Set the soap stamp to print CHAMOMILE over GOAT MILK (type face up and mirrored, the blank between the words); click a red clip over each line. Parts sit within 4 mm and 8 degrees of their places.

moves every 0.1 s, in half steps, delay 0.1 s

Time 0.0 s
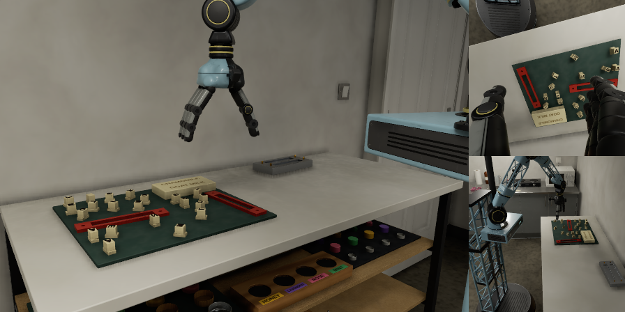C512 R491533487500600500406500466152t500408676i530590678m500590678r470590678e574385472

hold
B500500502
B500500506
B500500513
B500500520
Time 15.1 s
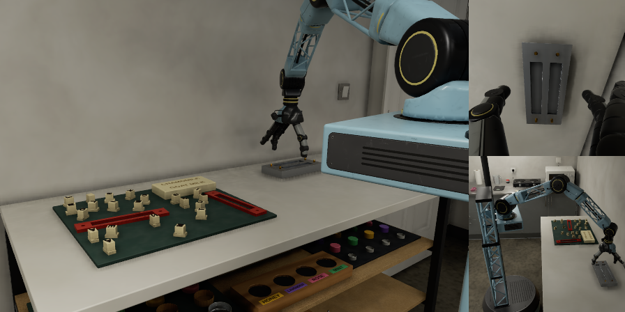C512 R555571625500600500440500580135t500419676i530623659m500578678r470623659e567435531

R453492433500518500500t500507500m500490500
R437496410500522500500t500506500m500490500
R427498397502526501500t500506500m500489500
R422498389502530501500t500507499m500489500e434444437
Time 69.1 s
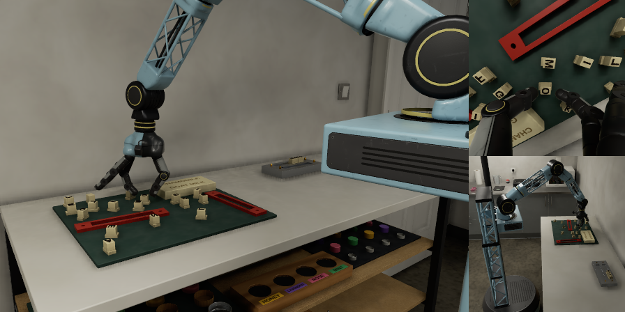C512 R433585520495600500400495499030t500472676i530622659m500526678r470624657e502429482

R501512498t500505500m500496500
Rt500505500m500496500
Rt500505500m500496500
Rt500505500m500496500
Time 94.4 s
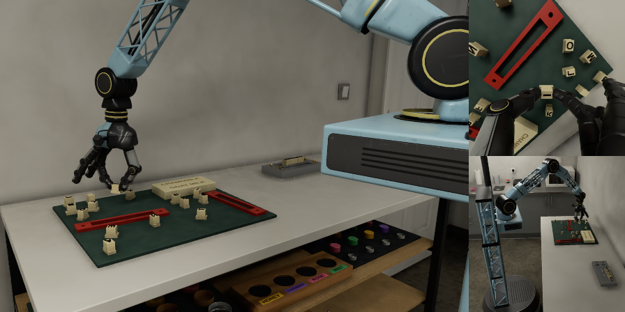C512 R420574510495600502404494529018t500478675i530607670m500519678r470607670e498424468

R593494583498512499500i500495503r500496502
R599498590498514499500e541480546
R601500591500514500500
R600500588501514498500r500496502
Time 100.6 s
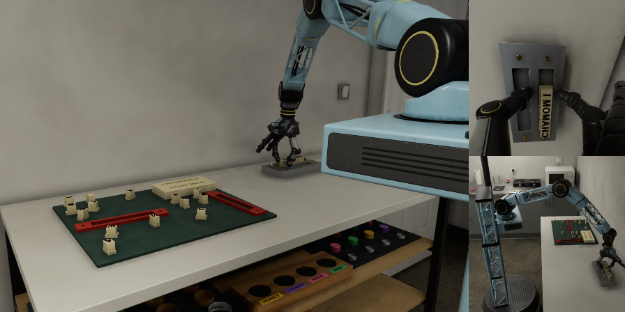C512 R551582630495600505440493580044t500462677i530623658m500529678r470624658e565444534

R500464500t500506499
R495464497
R486476486500498500500
R466486472500494500500
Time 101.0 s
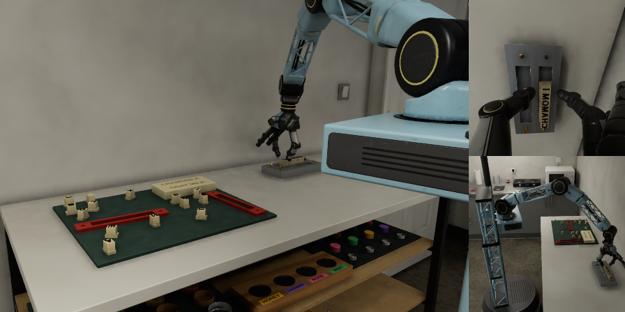C512 R551576629495600506440492580038t500468676i530625657m500529678r470624657e565439532

R443490455500490500500
R420494435498488499500e451464465
R403496422500484500500e440462460
R391498411498482499500e439462458
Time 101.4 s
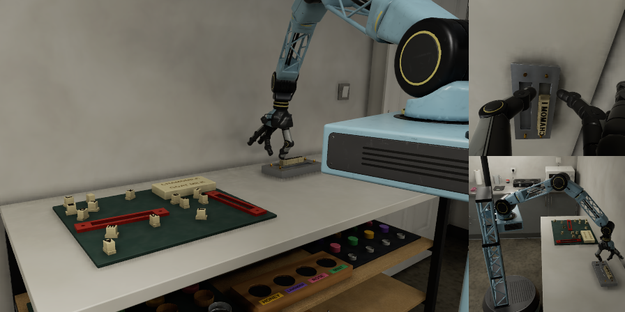C512 R538574619494600505434492575038t500468676i530625657m500529678r470624657e556431526

R389498410498482499500
R389500410498482499500
R389500410500482500500
R387500411500482500500
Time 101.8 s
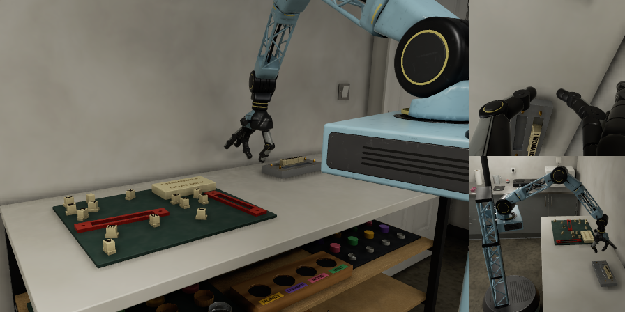C512 R515574600494600504425493566038t500468676i530625657m500529678r470625657e545425516

R389498410498480499500
R389500410498480499500
R389500410498482499500
R389500410500482500500
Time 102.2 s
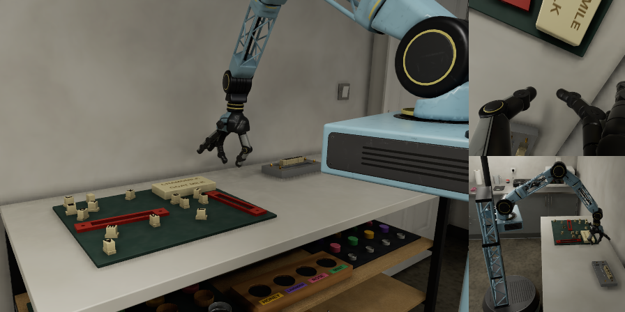C512 R492574581494600504416493554038t500468676i530625657m500529678r470625657e533421507

R389504410500482500500
R389504410500482500500
R389506410498482499500e438508449
R389506410498482499500e438512449
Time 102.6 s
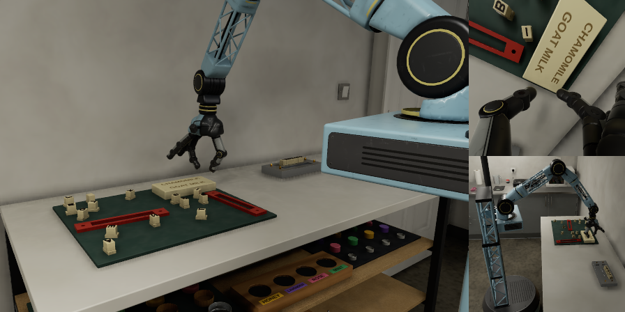C512 R470575561494600503410493543038t500468676i530625657m500529678r470625657e520421497

R389508410500482500500e439514450
R389508410500482500500
R389510410500482500500
R389510410500482500500
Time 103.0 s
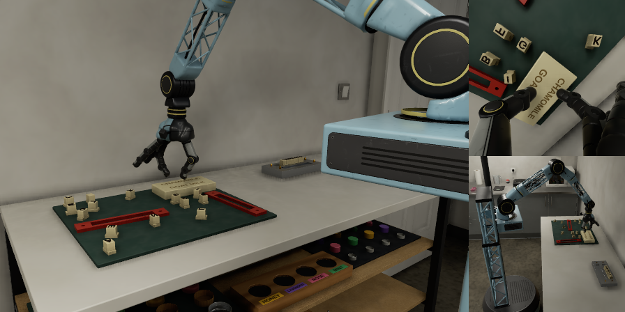C512 R447576542495600502405494531038t500468676i530625657m500529678r470625657e508425486

R389510410500480500500
R389508410500482500500
R390508408500482500500
R394508413499482502500
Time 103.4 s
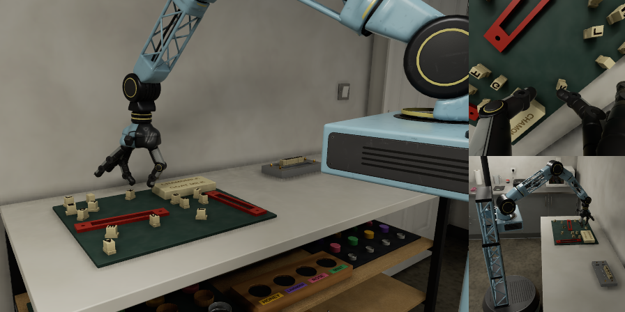C512 R424579523495600501402495518038t500468676i530625657m500529678r470625657e497432476

R403506419499484502500
R419504434502486501500
R436504448502490501500
R458502465499494502500
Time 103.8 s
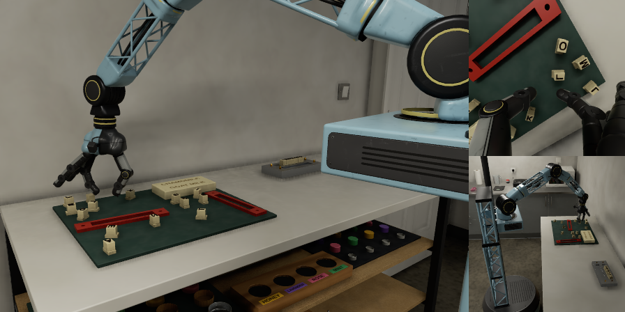C512 R405580507495600501400495507038t500468676i530625657m500529678r470625657e489439468

R479502484499496502500
R493500496
R498498499
hold
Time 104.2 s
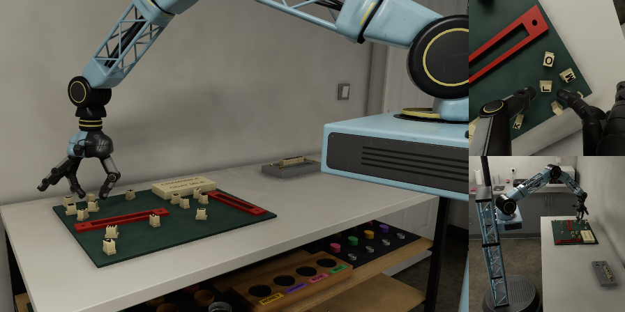C512 R401580504495600500400495504038t500468676i530625657m500529678r470625657e488440467

hold
hold
hold
R501516503500498500500t500501500m500498500
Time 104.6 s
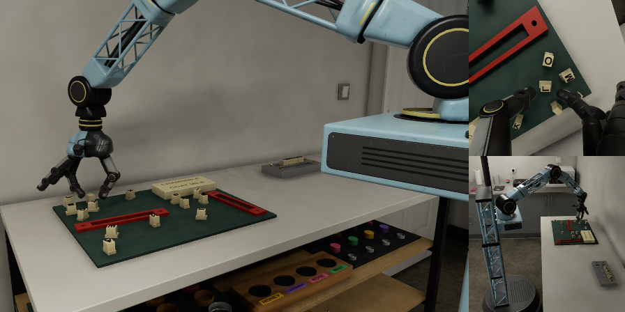C512 R401580504495600500400495505038t500468676i530625657m500529678r470625657e488440467

R501532503500496500500t500505500m500495500
R501538503m500495500
R500528500t500505500m500495500
R502512501t500505500m500495500
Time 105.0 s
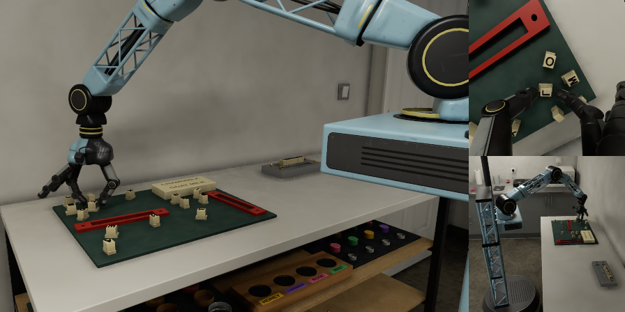C512 R400586504495600500400495503028t500473676i530625657m500524678r470625657e487445468

Rt500505500m500495500
Rt500505500m500495500
Rt500505500m500495500
Rt500501500m500498499
R500498500t500503498i500496503m500493497r500496503
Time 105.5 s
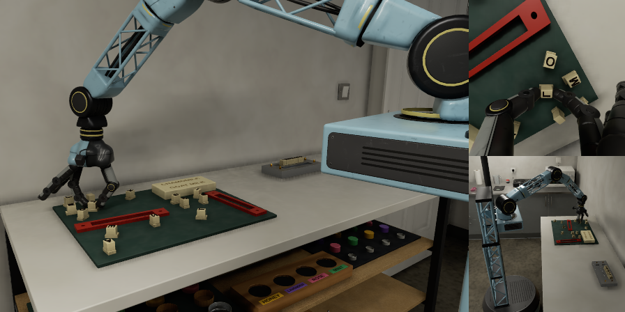C512 R401587504495600500400495503019t500477676i530625657m500519679r470625657e487445469

R500488500t500504498i500493506m500492496r500493506
R500474500t500505498i500492506m500492497r500492506
R500458500i500492506r500492506
R502448501i500492506m500493498r500492506
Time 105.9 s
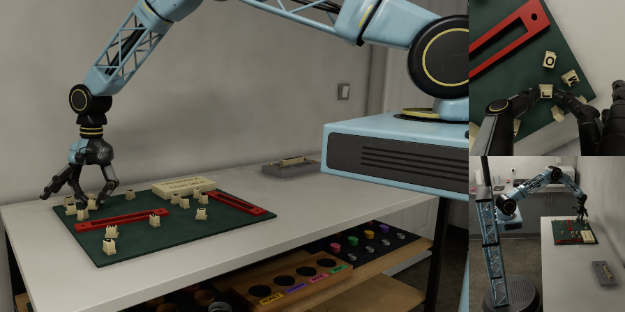C512 R401583504495600500400495503018t500477676i530617663m500518678r470617663e488442468

R509452508i500492505r500492505e514466490
R524462518500504500500i500492505r500492505e516468498
R545474534500508500500i500492505r500492505
R565480555500512500500i500494504r500493504
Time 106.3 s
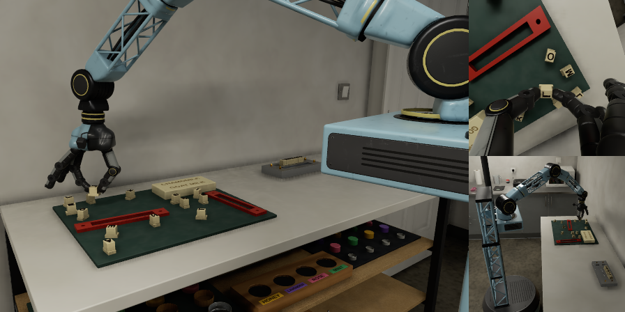C512 R404574507494600500400494505018t500477675i530607669m500518678r470607669e492434468

R587490572498514499500i500494504r500494503
R601494583498516499500
R609500589498518499500
R609498589501518498500
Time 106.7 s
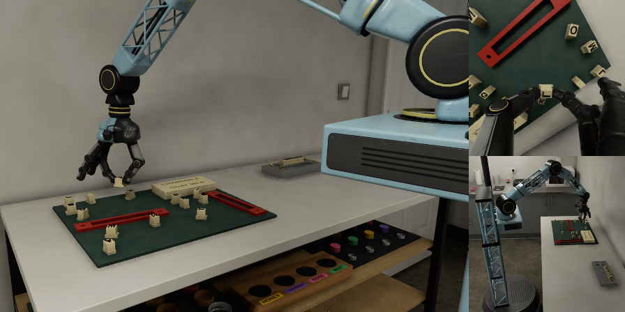C512 R422572522494600501401494515018t500477675i530601674m500518678r470601673e501427477

R607500588501518498500
R606498587498520499500
R607500588498520499500
R609500589500518500500
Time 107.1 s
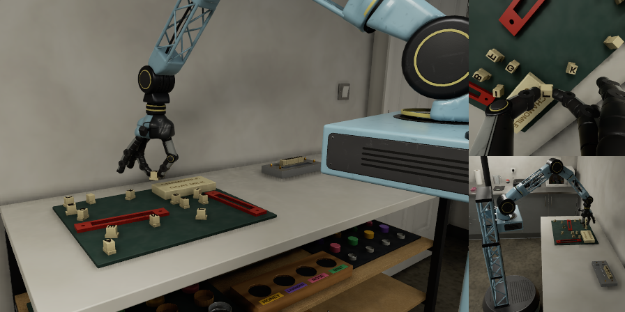C512 R444572541495600501404495529018t500477675i530600674m500518678r470600673e511422487

R607498588501518498500
R607500588501518498500e545494541
R607502588500518500500e546498543
R607502588500518500500
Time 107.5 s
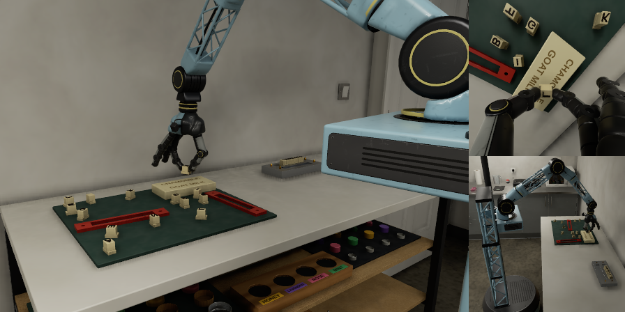C512 R466572560495600502409495541018t500477675i530600674m500518678r470600673e522421497

R609500589500518500500
R607502588500518500500
R607504588501518498500
R607502588501518498500
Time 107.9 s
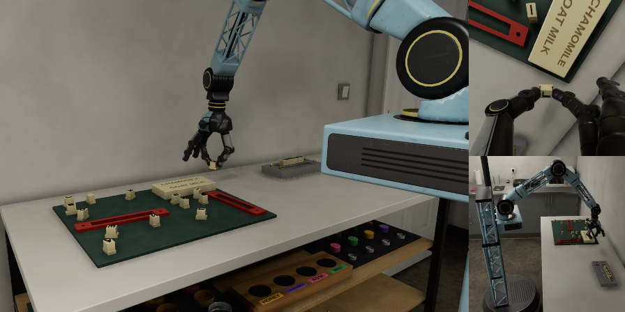C512 R488573578495600502415495553018t500477675i530600674m500518678r470600673e533422507

R607502588500520500500
R608502586500520500500
R607502588500518500500
R607504588502518501500
